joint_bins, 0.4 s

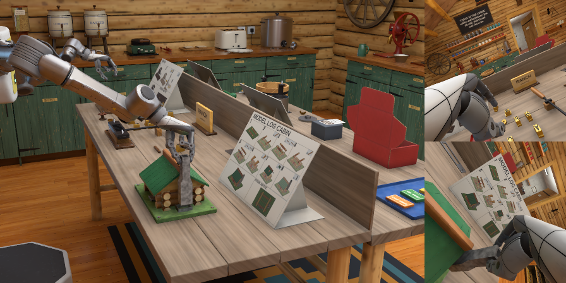R joints 57 94 -90 85 52 -22 35, 612 -749 199, 4 -40 -91, 100 1 4, 11, tips 15 31 134, 17 68 135, 7 49 67, -11 46 60. L joints 9 50 -1 134 36 -70 45, 583 348 274, 33 -24 -91, -94 -5 -33, 20, tips 14 -25 134, 17 -76 135, 7 -47 80, -11 -44 71. Torso joints 781. Base. Camera 168 -2076 729, 36 88 -32, 93 -38 0

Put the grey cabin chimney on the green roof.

124 127 130 130 120 127 136 0 128 128 128 128 128 128 128 128 128 128 128 128 128 128 128 128 128 128 128 49 128 128 128 128 128 128 128 128 128 128 128 128 128 128 128 128
